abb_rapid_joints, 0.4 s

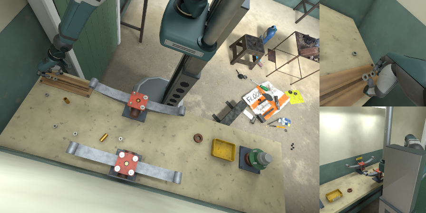R joints -34 78 68 -4 0, 619 389 37, 0 0 -100, 83 55 0, 17, tips 17 25 106, 17 69 107, 7 44 74. Torso joints 824. Base. Camera 112 741 866, -9 -41 -91, -95 -24 21
MoveAbsJ [-33.5,78.3,68.2,-3.7,0.1], vmax, fine, tool0;
g_MoveTo 16.6;
Set_thumb [17.2,24.8,106.4];
Set_index [17.4,69.2,107.4];
Set_middle [6.6,43.6,74.2];
Set_torso [824.4];
Set_base [0.0,0.0,0.0];

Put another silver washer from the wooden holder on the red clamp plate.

MoveAbsJ [-33.9,82.4,64.4,-4.0,-0.1], vmax, fine, tool0;
g_MoveTo 9.2;
Set_thumb [17.2,29.8,106.4];
Set_index [17.4,64.2,107.4];
Set_middle [6.6,43.7,74.3];
Set_base [-0.1,0.0,0.0];
